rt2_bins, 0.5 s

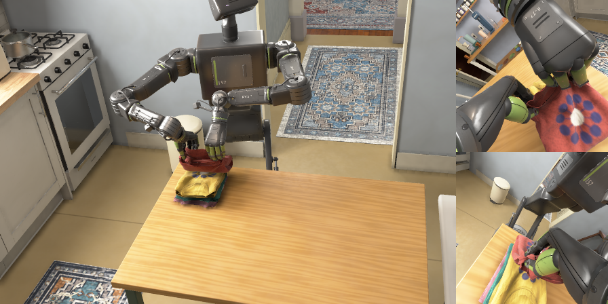R 381 -200 159, 0 0 -100, -95 31 0, 2, tips 15 34 124, 23 49 125, 6 52 127, -13 49 122, -28 49 110. L 405 -86 158, -2 -1 -100, -95 30 2, 2, tips 12 -34 125, 21 -49 125, 3 -52 128, -13 -48 122, -27 -49 110. Base. Camera 2119 123 1352, -82 -7 -56, -3 100 -9

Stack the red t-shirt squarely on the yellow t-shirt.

0 148 125 116 126 128 124 255 128 128 128 128 128 128 128 128 128 128 128 128 128 128 128 149 125 116 129 128 125 255 128 128 128 128 128 128 128 128 128 128 128 128 128 128 128 128 128 128
